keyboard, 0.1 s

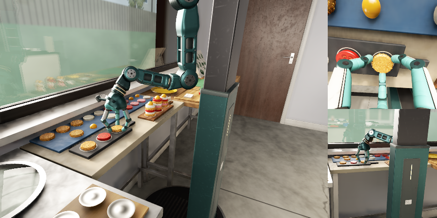R -192 398 819, 0 100 0, 77 0 64, 49, tips 0 -34 152, 28 16 152, -28 16 151. Base. Camera 426, 2 35 94, 100 -4 0

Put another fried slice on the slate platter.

> middle -1 1 -1
